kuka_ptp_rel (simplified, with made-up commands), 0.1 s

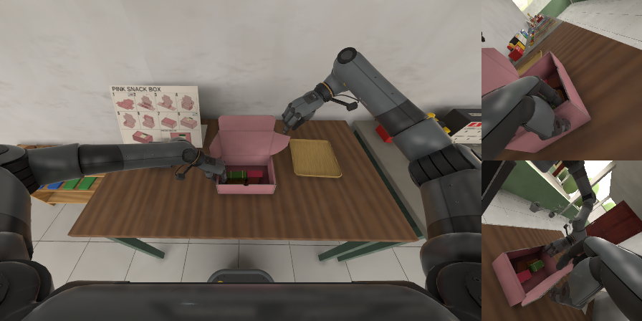R joints 56 53 -35 75 121 -93 -88, 593 -182 1031, 7 30 -95, -45 86 24, 19, tips 17 22 123, 26 71 125, 6 44 75, -13 40 67. L joints 61 63 -84 110 102 -34 -44, 488 93 834, 2 -4 -100, -5 100 -4, 0, tips 16 -36 124, 24 -56 123, 6 -45 61, -13 -42 57. Torso joints 678. Base. Head 0 52. Camera 122 1 1427, 62 0 -78, 0 -100 0

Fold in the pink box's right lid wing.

R: PTP_REL {A1 -0.71, A2 -0.63, A3 -0.23, A4 -0.41, A5 -0.67, A6 0.47, A7 -0.87}
L: PTP_REL {A1 -0.01, A2 -0.05, A3 0.00, A4 -0.06, A5 0.02, A6 -0.02, A7 -0.03}
